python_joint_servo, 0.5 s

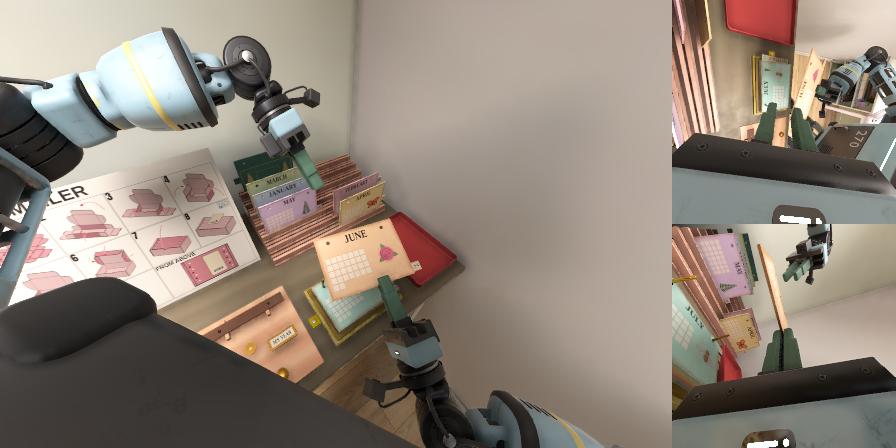R joints 74 34 -99 123 -79 -57 18, 413 23 152, 69 63 34, -29 -19 94, 3. L joints 131 52 -94 92 -48 79 -2, 511 198 257, -17 -60 -78, -59 -58 56, 22. Torso joints 375. Base. Head 22 47. Camera 199 30 517, 63 25 -73, 37 -93 0
right.servo_j([1.298, 0.592, -1.726, 2.139, -1.371, -1.004, 0.319])
right.gripper.move(0.003)
left.servo_j([2.287, 0.912, -1.642, 1.611, -0.830, 1.380, -0.034])
left.gripper.move(0.022)
torso.move(0.375)
base.move(0.000, 0.000, 0.000)
head.move(0.382, 0.820)

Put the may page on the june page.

right.servo_j([1.448, 0.682, -1.798, 2.141, -1.127, -0.714, 0.376])
right.gripper.move(0.000)
left.servo_j([2.418, 0.973, -1.786, 1.696, -1.164, 1.365, 0.048])
torso.move(0.373)
head.move(0.380, 0.820)
